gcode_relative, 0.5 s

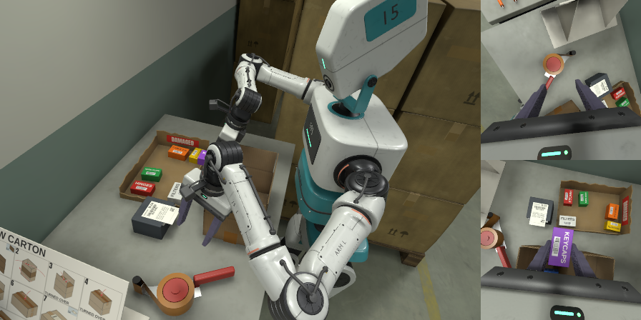R 435 -40 271, 36 -6 -93, -17 -98 0, 49. L 445 269 278, 24 0 -97, 85 -49 21, 75. Base. Camera 366 755 911, -2 -78 -62, -99 -5 10

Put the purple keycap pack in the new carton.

T1 G91 G1 X-68.4 Y27.1 Z0.1 A0.2 B0.1 C0.5 S46.4
